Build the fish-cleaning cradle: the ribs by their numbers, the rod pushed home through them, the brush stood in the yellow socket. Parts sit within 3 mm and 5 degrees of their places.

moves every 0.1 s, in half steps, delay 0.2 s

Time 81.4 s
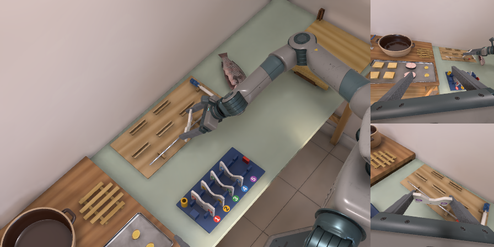C556 R492869488432572512517500599109e605809534 L471828350462560571567465566128e536850260

R584500435499450498500
R584498438499450498500
R585498437499450498500e557472519
R584498438498450501500e553466517
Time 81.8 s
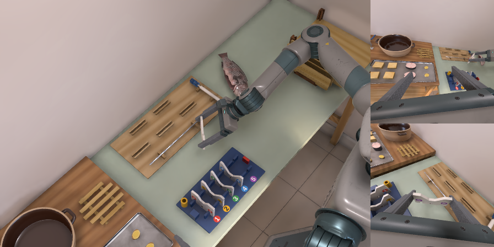C556 R505869478432572492488499599109e617806539 L471828350462560571567465566128e536850261

R587498439498450501500
R587498439498450501500
R588498438499450498500
R587498439499450498500e524456508
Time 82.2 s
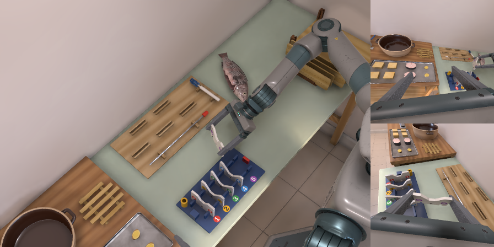C556 R519869468436572473460499592109e626801542 L471828350462560571567465566128e536850261

R586500442499450498500e515452504
R574510449500458500500e511462505
R555524463500470500500
R533530478500482500500
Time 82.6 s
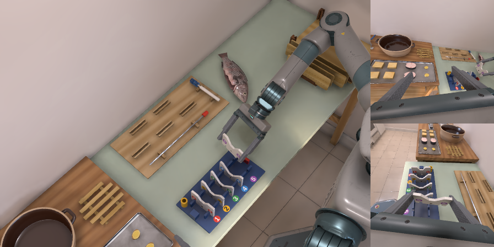C556 R533869458447572456436500577109e630795543 L471828350462560570567465566128e536850261

hold
R508510497
hold
hold
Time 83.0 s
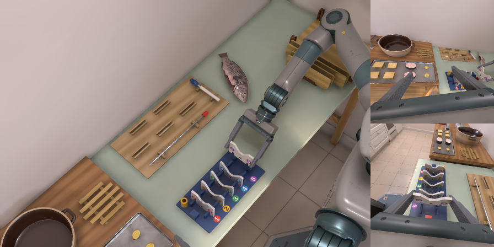C556 R539873455452572450428500570109e629795543 L471828350462560570567465566128e536849261

hold
R502518499
R502538499
R502558499
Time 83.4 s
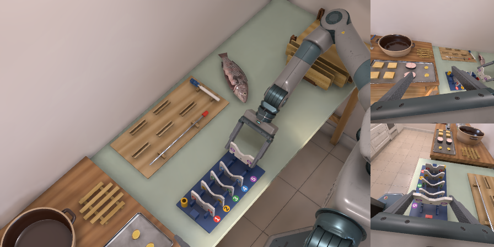C556 R539874455452572450428500569109e629795543 L471828350462560570567465566128e536849261

R502564499
R503558501
R503548501e489526495
R503540501e491518497
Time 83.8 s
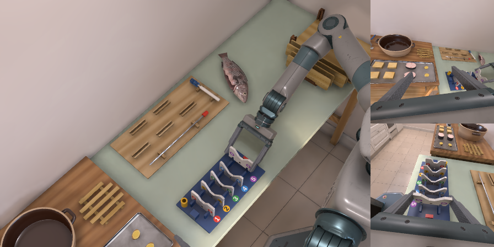C556 R539884454452572450428500569109e629803542 L471828350462560570567465566128e536849261

R503534501e491514497
R502530499e493516497
R503526501e495516496
Re499512498
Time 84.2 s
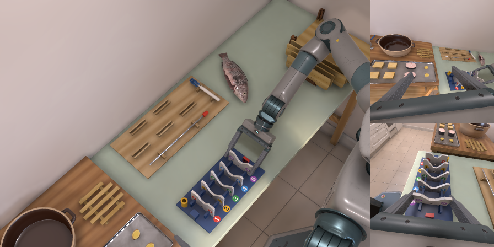C556 R539890455452572450428500569109e627806541 L471828350462560570567465566128e536849260

hold
hold
hold
R503502501500500500515
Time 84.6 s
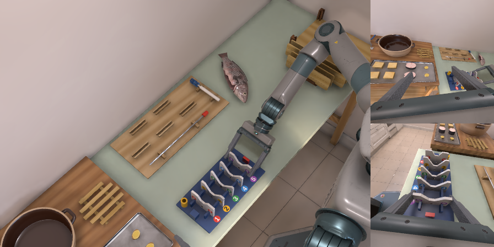C556 R539892455452572450428500569109e627807541 L471828350461560570567465566128e536850261

hold
R502500499
hold
R506486501
R508466504
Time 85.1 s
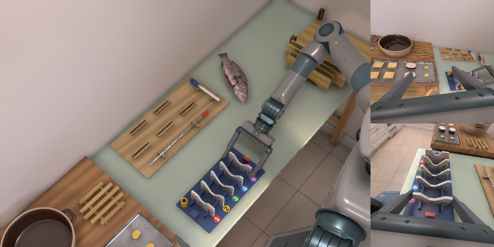C556 R539892455452572450428500569124e627808541 L471828350462560570567465566128e536850260

R512436514
R517408525
R513408547
R494436577498500501500
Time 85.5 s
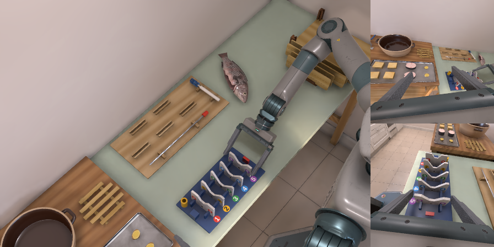C556 R540884457452572450428500570124e631802542 L471828350462560570567465566128e536850261

R475472602495500503500e535464505
R458498620e537502504
R454512628495500506500
R454516628
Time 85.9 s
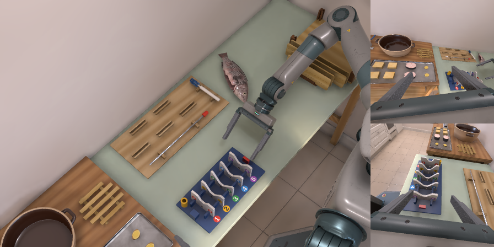C556 R537877471451571449428500570124e637793544 L471828350462560571567465566128e536850260

R454518628495500506500
R454516628
R452518629496502505500
R452518629496502505500
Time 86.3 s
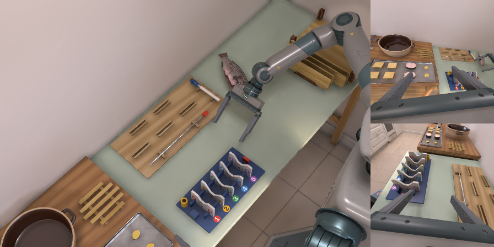C556 R528880493450569447428501569124e640802543 L471828350461560570567465566128e536849261

R453520626496500505500
R454518625497500507500
R458518613497502507500e443534488
R467514590
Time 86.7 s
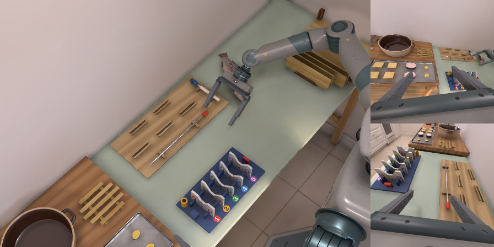C556 R520883514448566445428501569124e634810542 L471828351461560570567465566128e536849261

R478508561499502503500
R490502531
R497500514
hold
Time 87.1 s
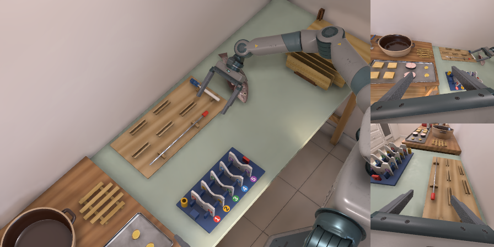C556 R515885526447564445428501570124e628813540 L471828351462560570567465566128e536850260

hold
hold
R496512493500500500460
R488528486500500500460
R481546479500500500460
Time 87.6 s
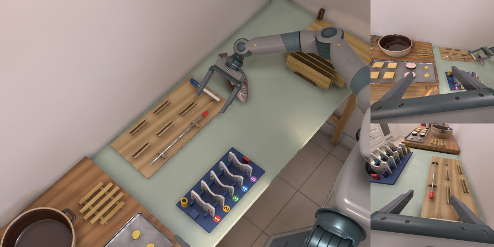C556 R515885527447564445428500570123e627813540 L471828351462560570567465566128e536850260

R476554475500500500461
R479552476
R484544480
R489526488
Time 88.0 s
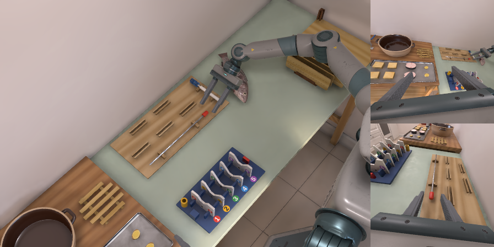C556 R511893523447564445428501570045e623819537 L471828350461560570567465566128e536850260

hold
hold
hold
R502498499500500500460
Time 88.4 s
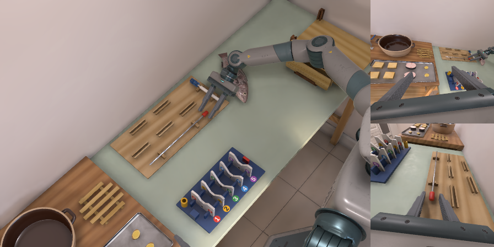C556 R509898521447564445428500570045e621821536 L471828350461560570567465566128e536850260

R502498499500500500460
R503498501500500500464
R503498501
R503494501
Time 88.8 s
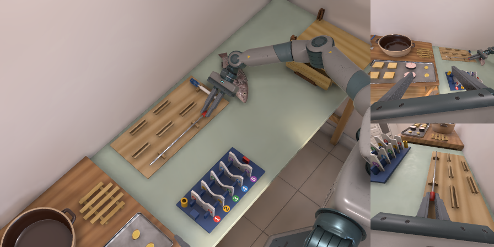C556 R509898521447564445428500570016e621821536 L471828350462560570567465566128e536850260

R504478499
R507458500
R531438506
R559432513
R591446520
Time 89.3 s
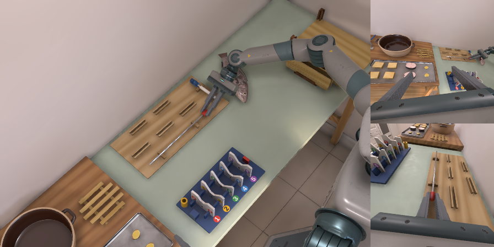C556 R510894522447565445428500570016e623818538 L471828351462560570567465566128e536850260

R615468523
R627486527498498501500e606480513
R630494528e607480507
R630498528
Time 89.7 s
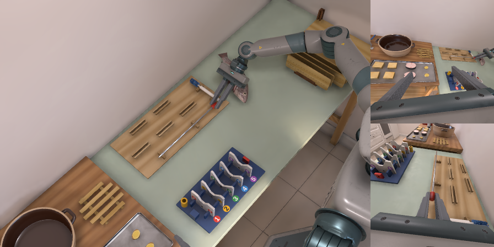C556 R524886525447565445429500570016e640812542 L471828350462560571567465566128e536850260

R632498527497498499500
R632498527
R630496528498498501500
R627498527
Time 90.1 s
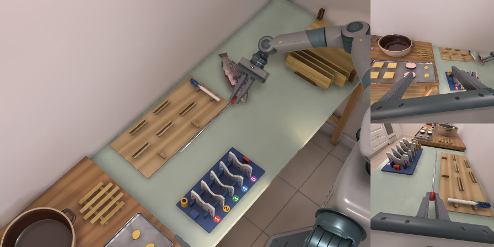C556 R546886530447564445428500569016e658809542 L471828351462560570567465566128e536850260

R622496526
R601496521
R575496514
R542498508
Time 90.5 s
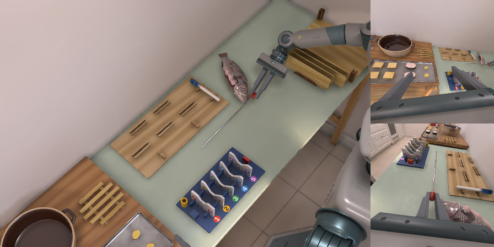C556 R566886536447564444428500569016e673806540 L471828351462560570567465566128e536850261

R518498502
hold
hold
hold
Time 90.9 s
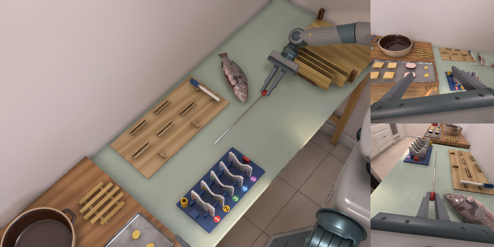C556 R573886537447564444427501569016e676805539 L471828351461560570567465566128e536849260

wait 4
R501496497
hold
hold
hold
R522496504
R547496512
